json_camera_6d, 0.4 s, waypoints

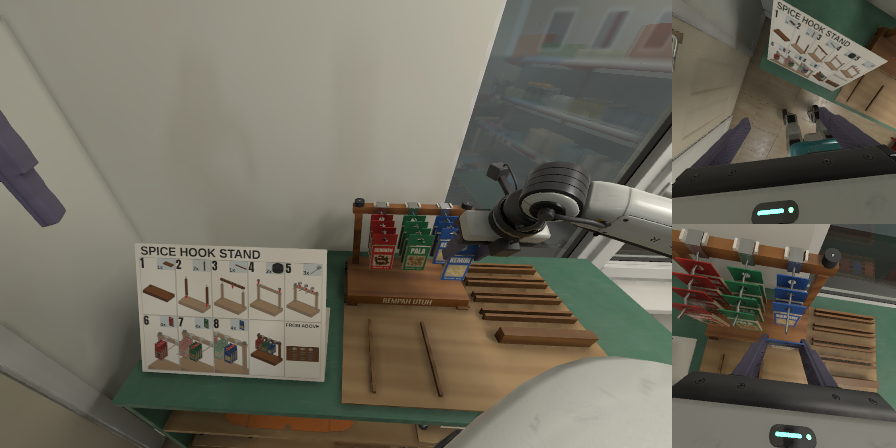R 286 68 543, 2 42 91, 100 3 -4, 58. L -303 7 171, 0 81 59, 87 -29 41, 128. Base. Head -30 36. Camera 1385, 0 -81 -59
{"right": {"position": [0.286, 0.068, 0.543], "rotation": [0.043, -0.905, 0.423, 0.999, 0.030, -0.039], "gripper": 0.058}, "left": {"position": [-0.303, 0.007, 0.171], "rotation": [-0.501, -0.508, 0.700, 0.865, -0.294, 0.406], "gripper": 0.128}, "base": [0.000, 0.000, 0.000], "head": [-0.525, 0.628]}

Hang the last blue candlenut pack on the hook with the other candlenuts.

{"right": {"position": [0.288, 0.055, 0.574], "rotation": [0.043, -0.907, 0.420, 0.999, 0.029, -0.039], "gripper": 0.054}, "left": {"position": [-0.303, 0.007, 0.171], "rotation": [-0.501, -0.508, 0.700, 0.865, -0.294, 0.406], "gripper": 0.128}, "base": [0.000, 0.000, 0.000], "head": [-0.523, 0.628]}
